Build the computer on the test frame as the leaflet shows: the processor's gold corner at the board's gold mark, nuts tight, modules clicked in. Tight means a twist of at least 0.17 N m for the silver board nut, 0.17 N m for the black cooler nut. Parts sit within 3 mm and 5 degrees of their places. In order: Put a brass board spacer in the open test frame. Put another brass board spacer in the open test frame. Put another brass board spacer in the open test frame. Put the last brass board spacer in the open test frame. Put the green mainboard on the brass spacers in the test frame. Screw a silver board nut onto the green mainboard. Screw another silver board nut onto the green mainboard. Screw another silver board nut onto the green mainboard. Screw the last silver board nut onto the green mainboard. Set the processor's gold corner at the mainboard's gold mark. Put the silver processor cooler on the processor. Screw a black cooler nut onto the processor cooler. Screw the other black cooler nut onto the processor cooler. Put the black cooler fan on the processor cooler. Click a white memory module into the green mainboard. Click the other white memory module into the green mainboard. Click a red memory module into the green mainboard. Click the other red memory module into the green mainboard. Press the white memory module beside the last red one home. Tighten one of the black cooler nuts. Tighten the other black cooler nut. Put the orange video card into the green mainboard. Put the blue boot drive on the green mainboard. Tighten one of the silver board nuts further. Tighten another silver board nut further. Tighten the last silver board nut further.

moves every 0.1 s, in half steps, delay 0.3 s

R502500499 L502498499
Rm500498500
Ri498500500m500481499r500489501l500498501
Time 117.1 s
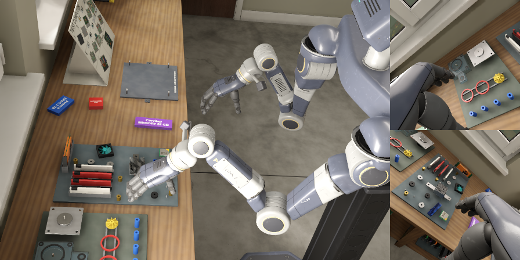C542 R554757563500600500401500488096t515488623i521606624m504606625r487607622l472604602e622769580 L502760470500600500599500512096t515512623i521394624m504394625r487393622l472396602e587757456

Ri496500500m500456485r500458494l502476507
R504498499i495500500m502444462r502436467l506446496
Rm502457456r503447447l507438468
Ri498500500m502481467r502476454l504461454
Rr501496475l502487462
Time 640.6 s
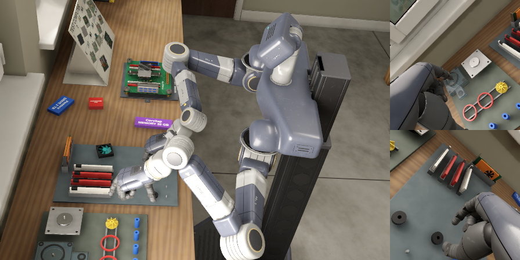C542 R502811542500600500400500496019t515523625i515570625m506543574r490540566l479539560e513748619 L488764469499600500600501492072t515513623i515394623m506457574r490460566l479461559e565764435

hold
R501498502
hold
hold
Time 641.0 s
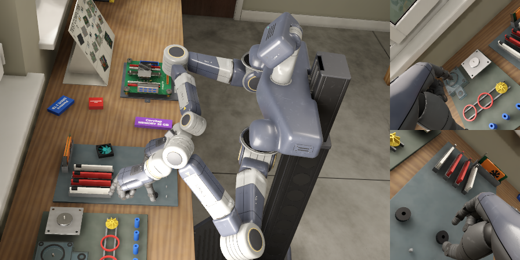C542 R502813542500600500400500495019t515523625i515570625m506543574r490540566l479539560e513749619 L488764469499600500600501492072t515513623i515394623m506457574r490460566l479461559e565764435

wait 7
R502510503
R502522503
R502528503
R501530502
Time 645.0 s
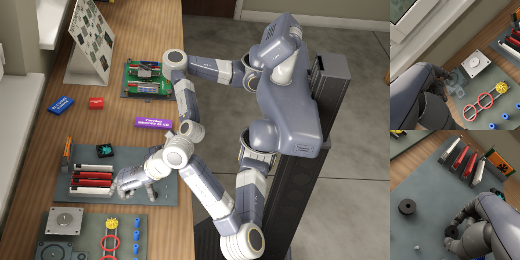C542 R502821542500600500400500496008t515530624i516563625m506544568r490540560l479540554e513753618 L488764469499600500600501492072t515513623i515394623m506457574r490460566l479461559e565764435

Rm500500497l500501498
R502500503
Rm500501498r499501499l500501499
hold
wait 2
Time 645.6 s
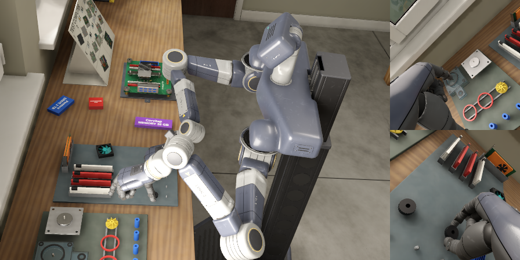C542 R502821542500600500400500496008t515531624i516563625m506545563r490542556l478542551e513753619 L488764469499600500600501492072t515513623i515394623m506457574r490460566l479461559e565764435

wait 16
R502496503500498500500
R501472504500490500500
R499446506500480500500
R496434512498472501500e508460545
R493434519498466501500e513458563
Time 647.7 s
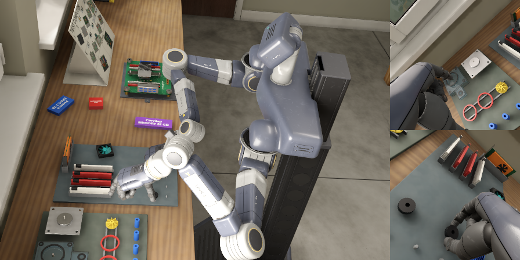C542 R502819543500600500400500492008t515531624i516563625m506545563r490542556l478542551e513752620 L488764469499600500600501492072t515513623i515394623m506457574r490460566l479461559e565764435

R487440531500464500500e520468573
R482448541500464500500e528476585
R477458549500464500500e535484588
R475468556500464500500e541492586
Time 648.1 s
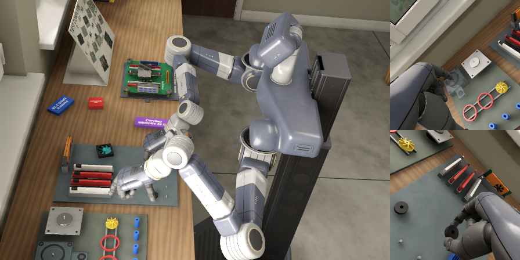C542 R500805547500600500405500468008t515531624i516563625m506545563r490542556l478542551e516744633 L488764469499600500600501492072t515513623i515394623m506457574r490460566l479461559e565764435

R474476558500464500500e544502584
R472484559500464500500e543512572
R471492561500462500500e543520565
R469496562500462500500e542526559
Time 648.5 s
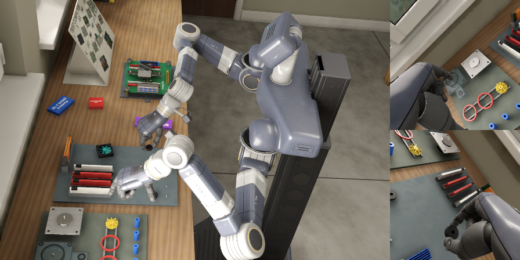C542 R494798558500600500418500443008t515531624i516563625m506545563r490542556l478542551e525741652 L488764469499600500600501492072t515513623i515394623m506457574r490460566l479461559e565764435

R470498563500464500500
R470498563500464500500
R470500563500462500500
R472500562501462502500
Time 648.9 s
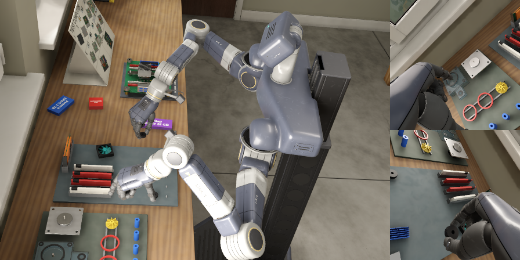C542 R487796572500600500436500423008t515531624i516563625m506545563r490542556l478542551e534747665 L488764469499600499600501492072t515513623i515394623m506457574r490460566l479461559e565763435

R472500562501462502500
R472502562500462500500
R475510556500464500500
R480520545501466502500e492516491
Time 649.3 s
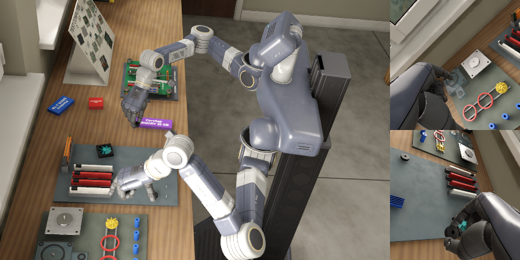C542 R480796586500600500461500408008t515531624i516563625m506545563r490542556l478542551e538756669 L488764469499600500600501492072t515513623i515394623m506457574r490460566l479461559e565763435

R488514525501478502500
hold
Rt500511497i501488496r500501499
R503500501
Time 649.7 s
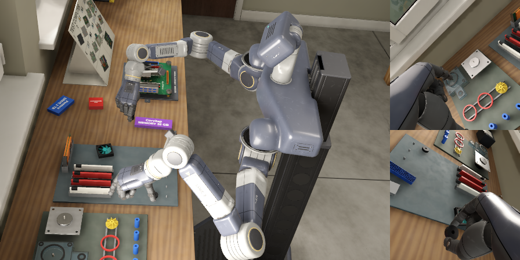C542 R475799595500600499483499402008t515531624i516563625m506545563r490542556l478542551e537760668 L488764469499600500600501492072t515513623i515394623m506457574r490460566l479461559e565764435

hold
hold
B500498500
B501492501
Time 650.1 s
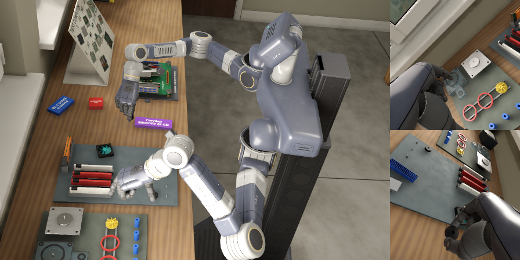C542 R475799595500600500483500401008t515531624i515563625m506545563r490543556l478542551e537760668 L488764469499600499600501492072t515513623i515394623m506457574r490460566l479461559e565764435

B501483503
B502474505
B503465506
B504457506
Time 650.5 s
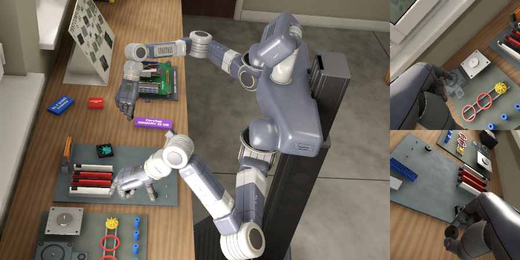C542 R475799597500600500483500401008t515530624i515563625m506545563r490543556l478542551e537760671 L489765471499600500600501493072t515513623i515394623m506457574r490460566l479461559e565764439

B504450507
B504445509
B505440510
B505437510
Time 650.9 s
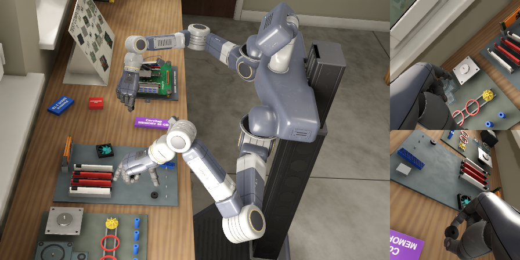C542 R474799614500600500485500401008t515530624i515563625m506545563r490543556l478542551e535760688 L490764488499600500600501495072t515513623i515394623m506457574r490460566l479461559e567763457

B505435510
B506433510
B506433510
B506436510
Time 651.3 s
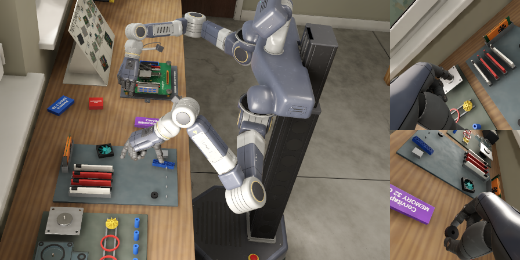C542 R473799638500600500488500401008t515530624i515563625m506545563r490543556l478542551e530760714 L493764513499600499600501498072t515513623i515394623m506457574r490460566l479461559e571764484

B505439510
B505443510
B504448508
B503455507
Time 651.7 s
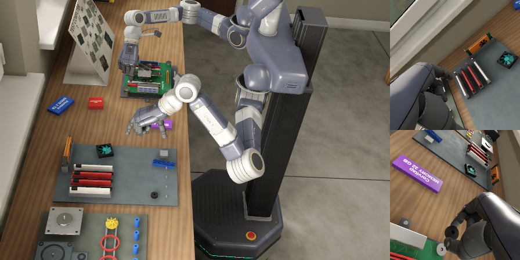C542 R469800664500600499492500400008t515530624i515563625m506545563r490543556l478542551e525760741 L494764539500600499600501501072t515513623i515394623m506457574r490460566l479461559e573764512

B503462506
B503470505
B502479503
B501489502
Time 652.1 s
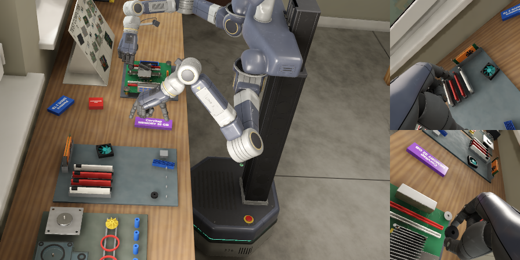C542 R467799682500600499494499400008t515530624i515563625m506545563r490543556l478542551e521760760 L494764557499600499600501503072t515513623i515394623m506457574r490460566l479461559e574764532

hold
hold
hold
hold
